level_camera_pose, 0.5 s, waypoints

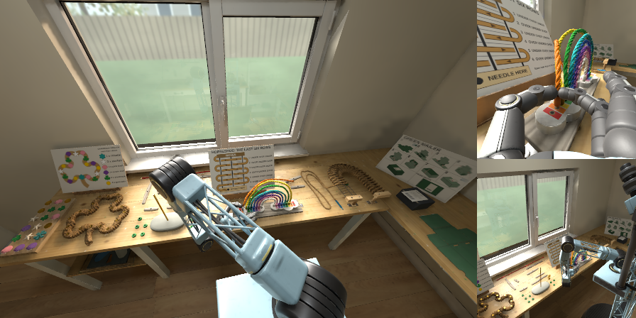R 23 831 542, 74 -7 67, 67 0 -74, 0, tips 0 -10 161, 30 95 176, 0 13 162, -30 94 176. Base. Camera 905, 0 65 76, 100 0 0
R506708385574493567567500426000t500500500i500500500m500500500r500500500 B500500500

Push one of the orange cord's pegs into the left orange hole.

R506710385574500567567500426000t500520484m500473480r500499500
